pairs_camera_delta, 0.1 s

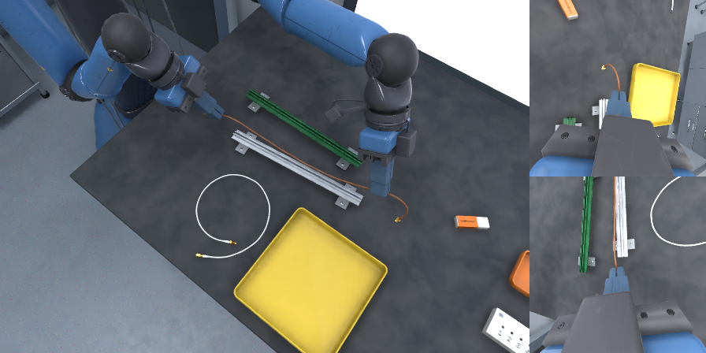R -103 -132 765, 53 40 75, -39 90 -20, 1. L 205 19 664, 9 85 52, -60 47 -65, 1. Camera 705, 1 -44 -90

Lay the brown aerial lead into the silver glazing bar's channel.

R: position x=+0 y=-1 z=+2 rotation rx=+0.1 ry=-0.1 rz=+0.1 grip=-1 | L: position x=+6 y=+6 z=+13 rotation rx=-0.1 ry=+0.4 rz=+0.0 grip=-1
